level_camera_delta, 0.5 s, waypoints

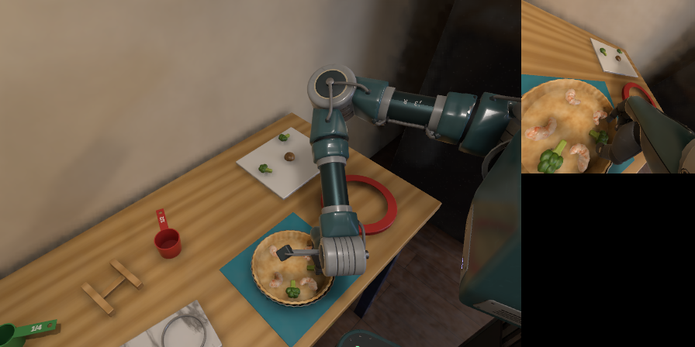R 136 732 422, 1 100 0, 3 0 100, 26, tips 15 18 125, 15 75 126, 6 43 74, -10 40 65, -22 39 59. Base. Camera 1603, 0 72 70, 100 0 0

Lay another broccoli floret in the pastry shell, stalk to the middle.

R481483687499468500503t500498500i500502500m500500500r500500500l500500500 B500500500
